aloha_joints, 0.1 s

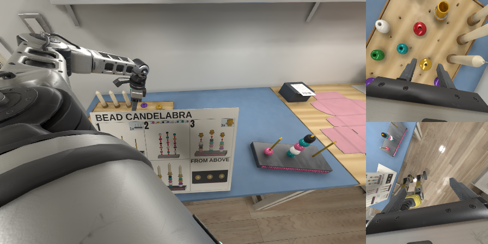R joints -9 137 38 86 -42 110 -154, 346 -312 523, 0 0 -100, 0 -100 0, 110. L joints 89 83 -117 78 -96 81 148, 291 602 65, -33 18 -93, 49 87 0, 52. Torso joints 465. Base. Head 44 48. Camera 97 55 516, 48 47 -74, 70 -72 0
[1.557, 1.443, -2.045, 1.355, -1.683, 1.413, 2.589, 0.47, -0.157, 2.391, 0.670, 1.506, -0.728, 1.919, -2.690, 1.00, 0.465, 0.000, 0.000, 0.000, 0.769, 0.833]

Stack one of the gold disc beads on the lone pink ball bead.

[1.543, 1.433, -2.049, 1.346, -1.679, 1.398, 2.592, 0.47, -0.158, 2.392, 0.670, 1.506, -0.728, 1.919, -2.691, 1.00, 0.465, 0.000, 0.000, 0.000, 0.767, 0.832]
